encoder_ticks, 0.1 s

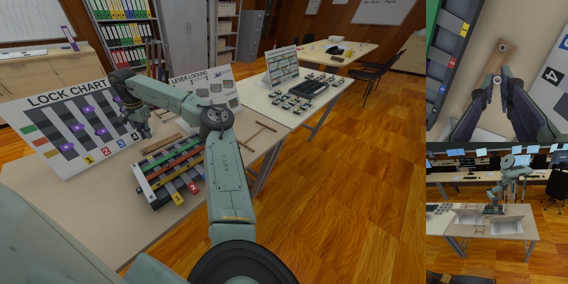R joints -24 100 -83 68 -83 101 -90, 544 532 88, 0 0 -100, -7 100 0, 11. Torso joints 619. Base. Camera 230 37 513, 65 32 -68, 44 -90 0
1771,3186,1109,2826,1101,3194,1022,11,619,0,0,2048

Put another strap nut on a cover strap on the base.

1786,3213,1122,2885,1135,3206,774,0,619,0,0,2048
